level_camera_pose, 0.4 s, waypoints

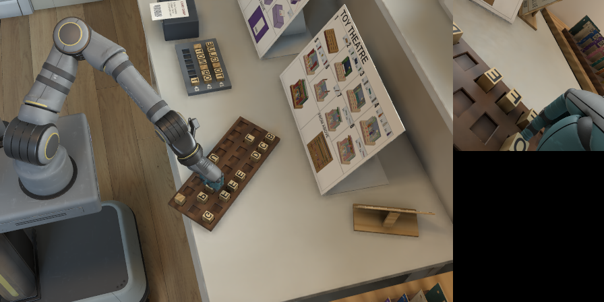R -2 1222 684, 0 100 0, 83 0 -56, 9, tips 13 23 104, 13 53 105, 6 37 59. Base. Camera 1255, 3 84 54, 100 -3 0
R499806421500600500583500444009t500500500i500500500m500500500 B500500500

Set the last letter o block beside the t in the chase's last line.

R499798424500600500584499446000t501510497i501491497m500500497
